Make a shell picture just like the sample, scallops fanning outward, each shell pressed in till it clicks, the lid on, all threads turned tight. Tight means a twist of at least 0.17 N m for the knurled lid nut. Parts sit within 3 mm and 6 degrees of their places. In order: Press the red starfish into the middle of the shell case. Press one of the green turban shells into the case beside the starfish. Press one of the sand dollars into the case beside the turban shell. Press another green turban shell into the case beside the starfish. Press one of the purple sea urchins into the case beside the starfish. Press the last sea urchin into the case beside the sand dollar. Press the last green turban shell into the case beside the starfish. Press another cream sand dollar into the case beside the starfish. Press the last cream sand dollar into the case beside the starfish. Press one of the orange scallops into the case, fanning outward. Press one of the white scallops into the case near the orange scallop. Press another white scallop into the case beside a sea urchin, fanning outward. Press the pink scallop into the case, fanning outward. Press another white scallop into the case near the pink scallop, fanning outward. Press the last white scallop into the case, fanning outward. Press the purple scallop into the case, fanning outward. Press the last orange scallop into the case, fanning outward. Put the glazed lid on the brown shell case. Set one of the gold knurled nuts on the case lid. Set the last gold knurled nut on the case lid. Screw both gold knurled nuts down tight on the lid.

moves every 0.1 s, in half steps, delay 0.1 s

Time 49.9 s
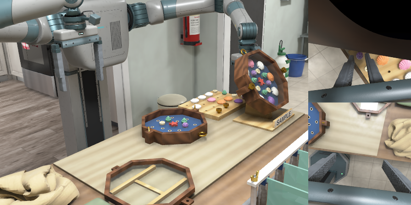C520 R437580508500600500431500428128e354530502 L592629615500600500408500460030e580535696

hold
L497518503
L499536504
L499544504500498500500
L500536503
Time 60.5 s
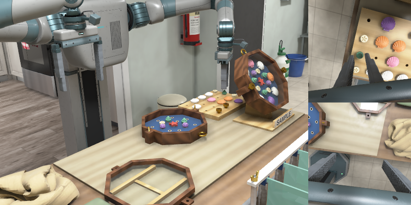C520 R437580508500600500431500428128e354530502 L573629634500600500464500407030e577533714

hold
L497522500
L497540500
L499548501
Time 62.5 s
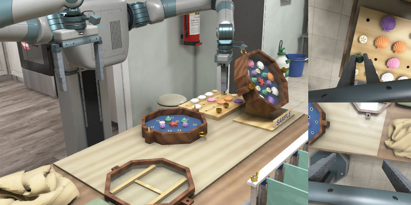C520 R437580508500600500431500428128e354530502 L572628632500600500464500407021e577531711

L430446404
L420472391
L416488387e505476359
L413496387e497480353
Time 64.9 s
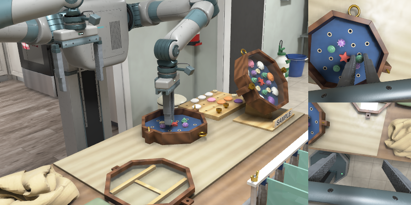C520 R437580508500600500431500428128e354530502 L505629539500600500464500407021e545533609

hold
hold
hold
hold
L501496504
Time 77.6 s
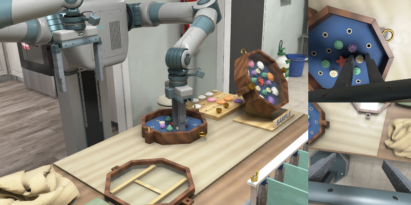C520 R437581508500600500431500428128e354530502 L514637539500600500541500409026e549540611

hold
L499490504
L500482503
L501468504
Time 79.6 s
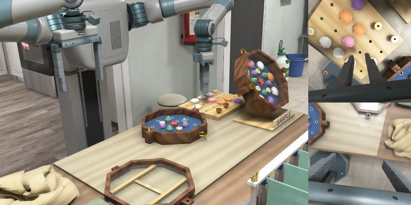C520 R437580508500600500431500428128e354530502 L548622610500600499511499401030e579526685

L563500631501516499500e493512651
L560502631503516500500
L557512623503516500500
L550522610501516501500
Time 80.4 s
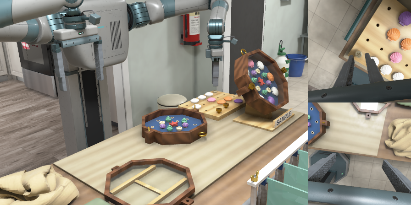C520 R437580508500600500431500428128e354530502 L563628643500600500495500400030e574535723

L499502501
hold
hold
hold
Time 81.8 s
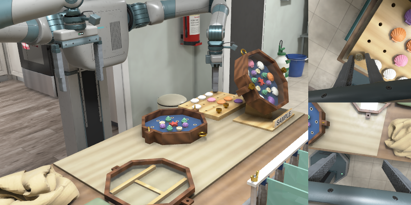C520 R437580508500600500431500428128e354530502 L563635642500600500495500400030e575539721

hold
hold
L500498500500502500480
hold
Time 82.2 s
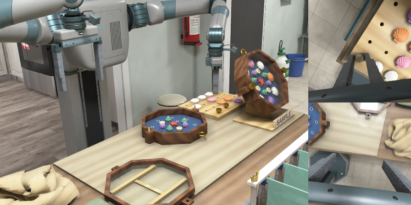C520 R437580508500600500431500428128e354530502 L563636642500600500495500400021e575540721

hold
L499498501
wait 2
L499486501
L499468499
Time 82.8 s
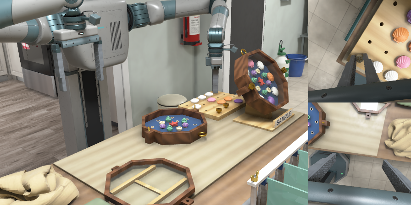C520 R437580508500600500431500428128e354530502 L563636642500600500494500400020e575540721

L493438490
L483416477499502499500
L466416450499506499500e511454451
L448430420500510500500e520450406
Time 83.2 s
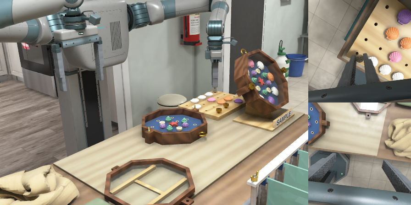C520 R437580508500600500431500428128e354530502 L561624639501600499493499400020e575535720

L434456394501512501500e525454365
L426478383501512501500e521468343
L423492380500512500500e514476342
L422498381499512501500e503482339
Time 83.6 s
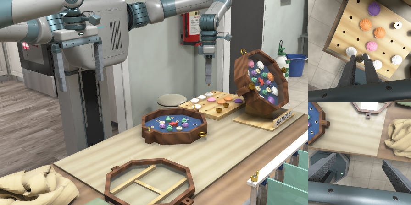C520 R437580508500600500431500428128e354530502 L549619620500600501486501401020e579528695

L423498380497512500500
L423498380499512501500
L423498380497512500500
L423500380499512501500e469500352
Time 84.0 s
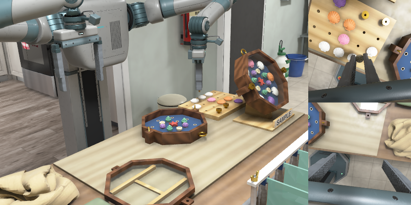C520 R437580508500600500431500428128e354530502 L536619599500600501479501402020e577526668

L423500380497512500500e462500359
L424500381499512501500e452502360
L424502381497512500500
L426508383497512500500
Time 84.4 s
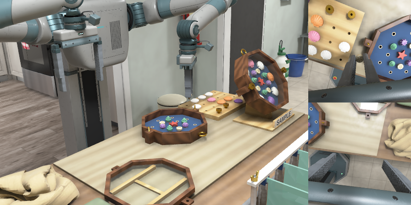C520 R437580508500600500431500428128e354530502 L524619578500600501472501404020e570526644

L434526397497512500500
L445544414497512500500
L466550444497510500500
L482546473
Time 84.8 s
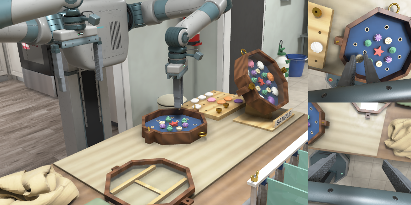C520 R437580508500600500431500428128e354530502 L514624563500600501466501406020e563530630

L496528493
L500512500500502500500
hold
hold
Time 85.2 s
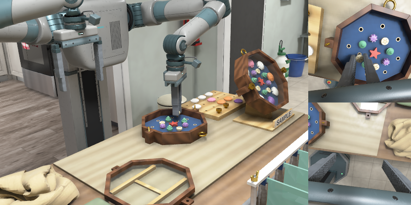C520 R437580508500600500431500428128e354530502 L513629561500600500465500406020e561535626

hold
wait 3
L500498506
L501498507
hold
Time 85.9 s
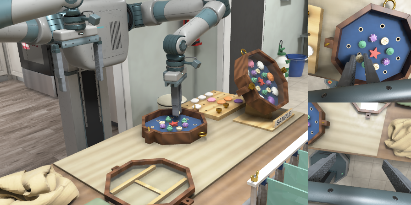C520 R437580508500600500431500428128e354530502 L513629561500600500464501407020e561535626

hold
hold
hold
L499512501
L499524501e497512494
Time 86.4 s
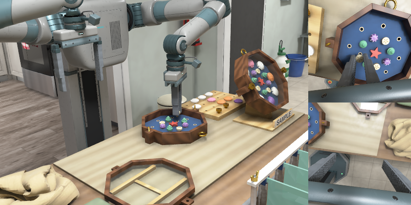C520 R437580508500600500431500428128e354530502 L513629561500600500464501407020e561535626

L499534501
L500536500
L500542503
L500546503
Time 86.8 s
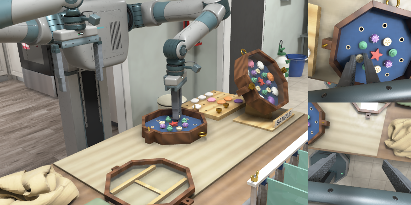C520 R437580508500600500431500428128e354530502 L513635561500600501464501407020e560538625

L500536503
hold
hold
hold
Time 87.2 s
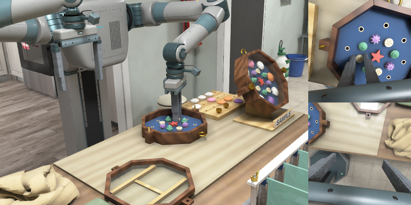C520 R436580509500600500431500428128e354530502 L513637561501600500464500407020e560539624

hold
hold
L500514503
L500500503499500501510
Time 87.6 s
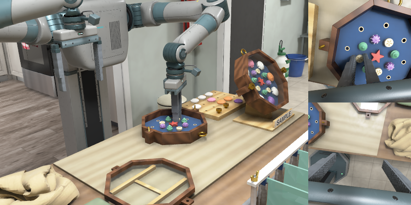C520 R437580508500600500431500428128e354530502 L513637561501600500464501407020e560539624

L500496503499500501506
hold
hold
L499492504
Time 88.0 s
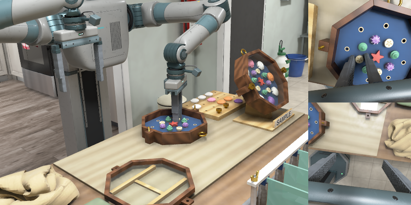C520 R437580508500600500431500428128e354530502 L513637560500600500464500407026e560539625

L500482503
L504466504
L517440517500502500500
L536424535500506500517
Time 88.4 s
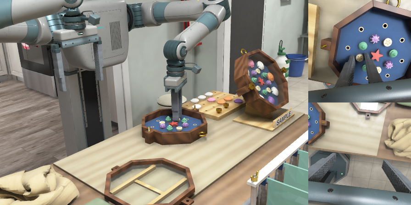C520 R437580508500600500431500428128e354530502 L514632561500600500464500407026e561536626

L563432559500512500500e540456573
L588454579500518500500e552466600
L603476592500522500500
L607490597500522500500
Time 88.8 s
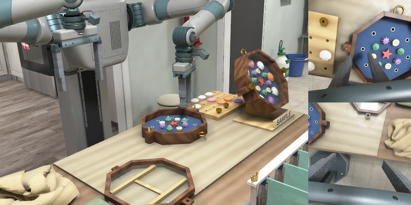C520 R437580508500600500431500428128e354530502 L526623573500600499456499410043e569529642

L608498598503524500500
L608500598501524499500e540504622
L609500598501524499500e533502624
L607500597500524500500
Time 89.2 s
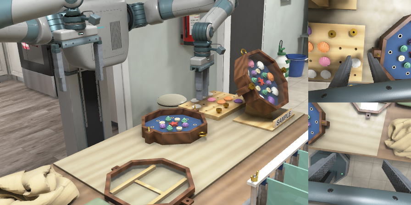C520 R437580508500600500431500428128e354530502 L543623587500600500445500417043e576530659

L602510594501522499500
L592522584501522499500
L567532561501518499500
L540534536500512500500
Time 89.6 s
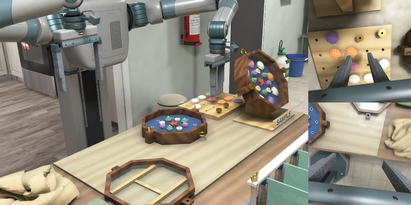C520 R437580508500600500431500428128e354530502 L560625602500600500434500425043e580532679

L517524517500506500500
hold
hold
hold
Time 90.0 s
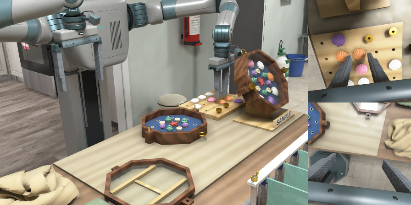C520 R437580508500600500431500428128e354530502 L563629605500600500431500427043e580535685

hold
hold
L500498500
L499498499
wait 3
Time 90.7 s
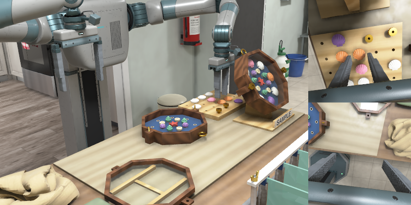C520 R437580508500600500431500428128e354530502 L563629605500600500431500427043e580535684

L499520504e500506492
L499540504
L499546504
L499536501
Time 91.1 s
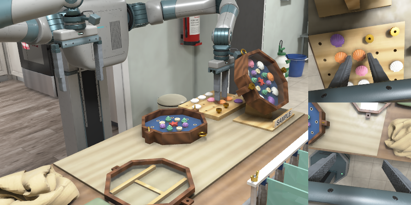C520 R437580508500600500431500428128e354530502 L563634605500600500431500427043e580537683

L499520501
hold
hold
L499498501500500500484
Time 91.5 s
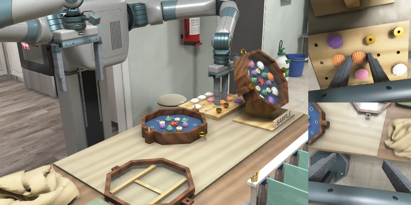C520 R437580508500600500431500428128e354530502 L563636605500600500431500427043e581539683

hold
hold
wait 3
L499488501
L499472501500498500500
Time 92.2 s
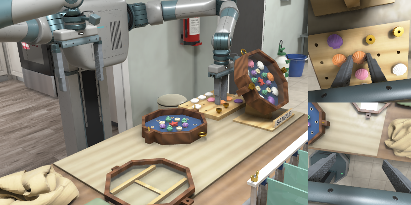C520 R437580508500600500431500428128e354530502 L563636605500600500431500427037e581539682

L493442496500490500500
L483420486500476500500
L460416461500454500500e492454460
L435426438500432500500e487454426
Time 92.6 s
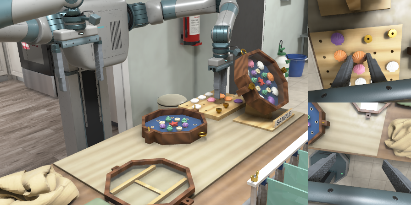C520 R437580508500600500431500428128e354530502 L562627603500600500438500422037e580535683

L414452416500416500500e482464395
L403474405500408500500e475476376
L399490401500404500500e468482369
L397498402499404501500e460488366
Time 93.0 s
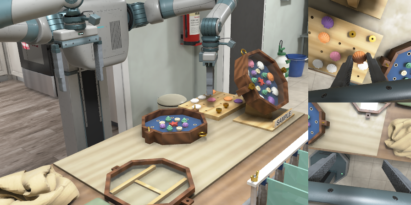C520 R437580508500600500431500428128e354530502 L545619587501600501488501401037e576527662

L397504402497404500500
L400510405497404500500
L412528418497406500500
L429544435499410501500
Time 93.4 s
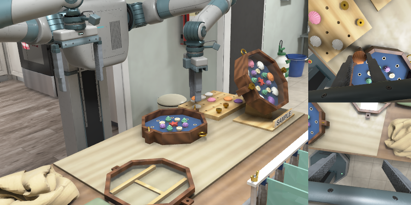C520 R437580508500600500431500428128e354530502 L528621570501600501543500410037e568526640

L455550460499428501500
L478542480497448500500
L493526496497472500500e492512483
hold
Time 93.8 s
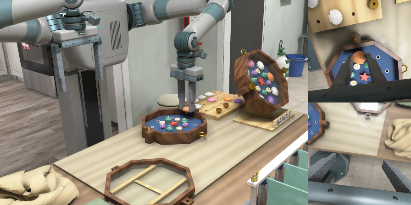C520 R437580508500600500431500428128e354530502 L523629565500600500572500430037e564531633

hold
L500498503500500500500
hold
hold
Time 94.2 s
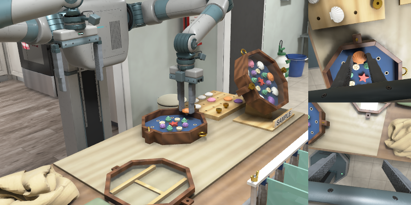C520 R437580508500600500431500428128e354530502 L523629565500600500572500431037e564530632

hold
hold
L501498504
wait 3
L500512503
L500526503
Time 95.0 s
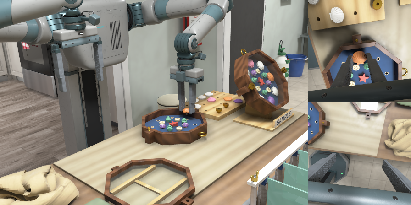C520 R437580508500600500431500428128e354530502 L523629565500600500572500431037e564531633

L500536503
L501538501
L499542501
L500546503
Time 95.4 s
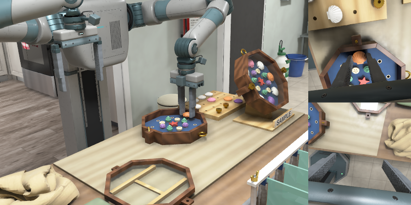C520 R437580508500600500431500428128e354530502 L523635565500600500572500431037e564535631

L500536503
hold
hold
hold
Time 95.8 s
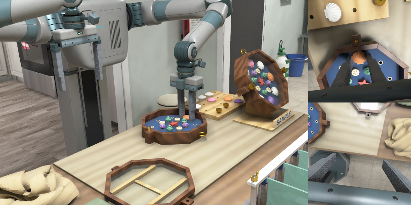C520 R436580508500600500431500428128e354530502 L523636565501600500572499431037e564536631

hold
hold
L501516504
L501502504500500500510
L501498504500500500505
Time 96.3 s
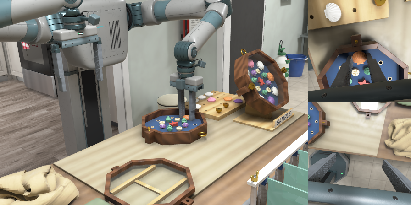C520 R437580508500600500431500428128e354530502 L523636565500600500572500431037e564536631

hold
hold
L499492504
L500488503
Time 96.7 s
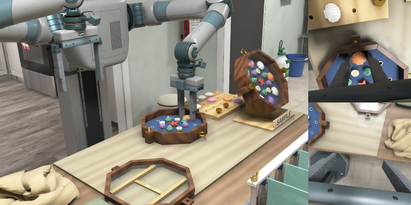C520 R437580508500600500431500428128e354530502 L523637565501600500572500431042e564536631

L500480503500502500500
L501464504500512500500
L503446511500530500500
L512436533500558500500
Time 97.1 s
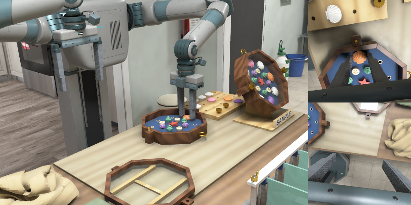C520 R437580508500600500431500428128e354530502 L523633565501600500570500428042e565533633

L523438558500584500500e526462558
L534454581500602500500e537472581
L541474597501612501500e539486590
L542492604501616501500e539502596
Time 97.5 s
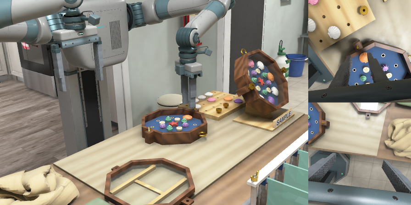C520 R437580508500600500431500428128e354530502 L527623574501600499528499404042e570527645

L539506601501616501500e538510597
L534518587500614500500e528520578
L526528567501608499500e523520561
L516530543501588499500
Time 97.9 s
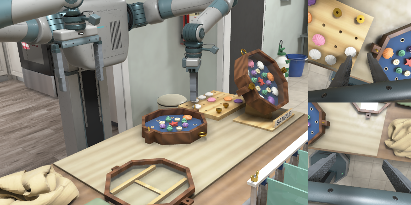C520 R437580508500600500431500428128e354530502 L534625590500600499462499408042e576529660

L508526523501562499500
L503514509500534500500
L501506504500516500500
hold
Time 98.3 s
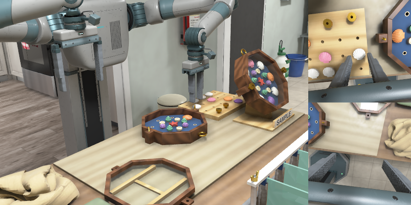C520 R437580508500600500431500428128e354530502 L535629594500600500432500427042e577531662

hold
hold
L500520503
L499538504
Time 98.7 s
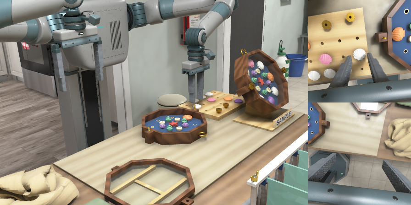C520 R437580508500600500431500428128e354530502 L535629594500600500431500428042e577532662

L499544504
L500534503
L500520503
hold
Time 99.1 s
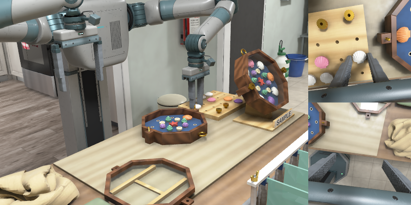C520 R437580508500600500431500428128e354530502 L535636594500600500431500428042e577536661

hold
L500498503500500500485
hold
hold
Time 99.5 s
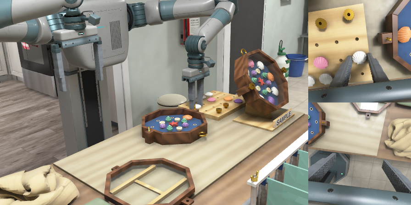C520 R437580508500600500431500428128e354530502 L535636594500600500431500428037e577537661

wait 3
L500492503
L499482501500498500500
L499462501500486500500
L496446499500466500500e496462501
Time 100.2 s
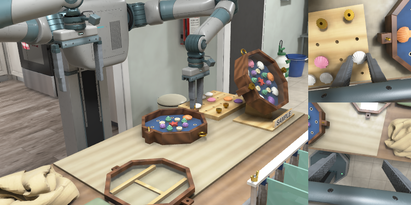C520 R437580508500600500431500428128e354530502 L535634594500600500432500426037e577535661

L483430488500430500500
L468424473500398500500
L450436457500378500500e477458444
L437454447500374500500e470466426
